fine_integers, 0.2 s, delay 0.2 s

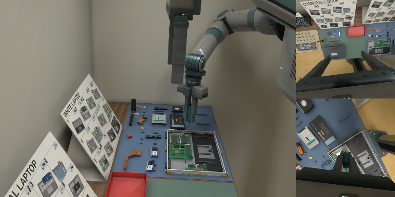R 353 -390 97, 0 0 -100, -72 69 0, 19. L 486 193 513, 0 0 -100, 0 -100 0, 128. Base. Camera 550 908 736, -1 -92 -39, -100 -1 3
35319,-39024,9743,-12373,28863,-38,1881,48585,19262,51288,-31415,-28,34,12800,0,0,0

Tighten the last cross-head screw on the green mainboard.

35306,-39031,9714,-25547,18285,-10,49,48587,19266,51293,-31424,-26,35,12800,0,17,3
